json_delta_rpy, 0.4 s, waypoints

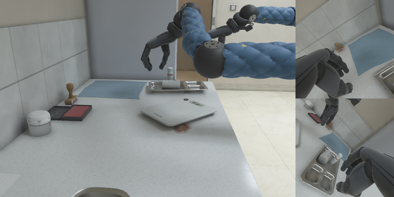R 626 89 151, 23 8 -97, 67 71 22, 28, tips 17 24 124, 26 69 124, 6 69 125, -13 40 67. L 648 370 140, 12 -3 -99, -62 -78 -5, 25, tips 17 -26 123, 25 -68 124, 6 -68 124, -15 -69 121. Camera -95 998 345, 74 -59 -33, -62 -78 -1

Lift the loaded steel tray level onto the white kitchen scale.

{"right": {"position": {"x": 24.8, "y": -0.1, "z": -64.2}, "rotation": {"roll": 0.7, "pitch": -1.5, "yaw": 5.6}, "thumb": {"thumb_x": 0.1, "thumb_y": 0.5, "thumb_z": 0.2}, "index": {"index_x": -0.2, "index_y": -0.2, "index_z": 0.0}, "middle": {"middle_x": 0.0, "middle_y": -0.1, "middle_z": 0.0}, "ring": {"ring_x": 0.0, "ring_y": 0.0, "ring_z": 0.1}}, "left": {"position": {"x": 78.7, "y": -42.1, "z": -4.2}, "rotation": {"roll": 1.9, "pitch": -0.6, "yaw": 0.9}, "grip": 0.29, "thumb": {"thumb_x": -0.1, "thumb_y": 1.7, "thumb_z": 0.5}, "index": {"index_x": 0.2, "index_y": -1.0, "index_z": 0.5}, "middle": {"middle_x": 0.0, "middle_y": -0.5, "middle_z": 0.5}, "ring": {"ring_x": -0.4, "ring_y": 0.1, "ring_z": 0.0}}}
